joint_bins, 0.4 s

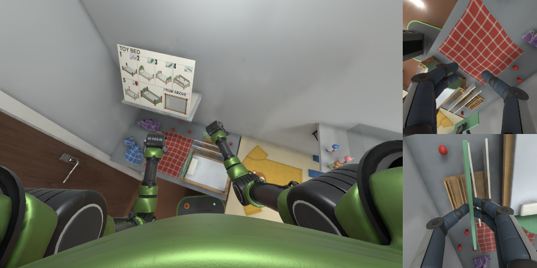R joints -17 7 77 -31 -58 -126, 550 -129 161, 0 0 -100, -90 44 0, 0, tips 0 -7 145, 12 10 147, -12 10 147. L joints -5 -10 109 -13 -61 -159, 464 208 234, 0 0 -100, 97 22 0, 42, tips 0 30 145, 12 -29 147, -12 -29 147. Torso joints 839. Base. Camera 99 -3 1066, 47 -3 -88, -6 -100 0

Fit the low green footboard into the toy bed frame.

122 103 162 118 90 171 1 128 128 128 128 128 128 128 128 128 128 128 128 128 128 128 85 128 128 128 128 128 128 128 128 128 128 128 128 128
